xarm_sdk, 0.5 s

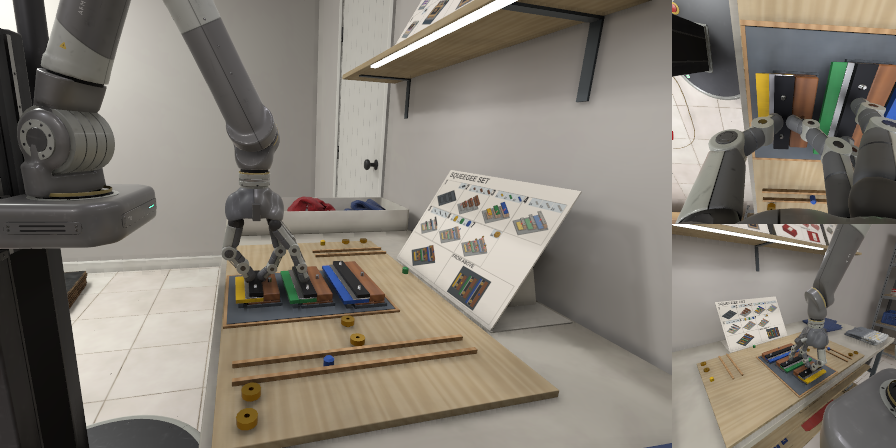R 407 -59 70, 0 1 -100, 100 10 0, 3, tips 0 -13 176, 30 96 175, 0 13 178, -30 96 176. Base. Camera 449 -776 341, 16 96 -23, 99 -16 4
arm.set_servo_cartesian([407.2, -58.9, 69.6, -179.9, -0.5, 95.6])
arm.set_gripper_position(17)
arm.move_thumb(0.0, -13.3, 175.7)
arm.move_index(30.3, 95.7, 175.4)
arm.move_middle(0.0, 13.0, 178.1)
arm.move_ring(-30.3, 95.7, 175.8)
base.move(0.0, 0.0, 0.0)

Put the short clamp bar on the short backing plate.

arm.set_servo_cartesian([407.2, -58.9, 69.9, -179.9, -0.5, 95.6])
arm.set_gripper_position(75)
arm.move_thumb(0.0, -19.1, 176.0)
arm.move_index(30.3, 124.3, 156.9)
arm.move_middle(0.0, 17.1, 178.1)
arm.move_ring(-30.3, 121.6, 159.8)
